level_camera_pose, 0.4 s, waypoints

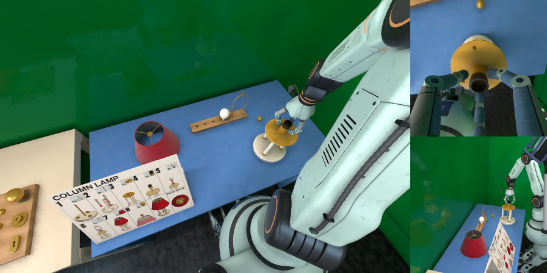R 342 562 372, 0 100 0, 93 0 -36, 43, tips 0 -30 147, 26 13 146, -24 17 147. Base. Head -18 61. Camera 793, 0 87 49, 100 0 0
R586640343500600500593500464043t500500500i500500500m500500500 B500500500 E500500

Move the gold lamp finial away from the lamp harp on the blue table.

R586639343500600500593500464047i500503500m498498500 E501500
